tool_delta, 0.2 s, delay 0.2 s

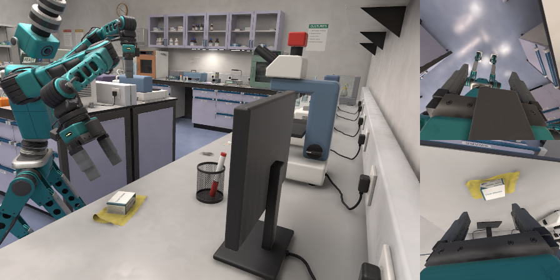R -253 268 658, 52 85 -9, 18 -1 98, 94. L -354 72 1261, 0 100 0, 31 0 -95, 94. Camera 388, 1 27 96, 100 -5 0

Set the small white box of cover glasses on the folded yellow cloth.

R491487475501533499500 L500500500
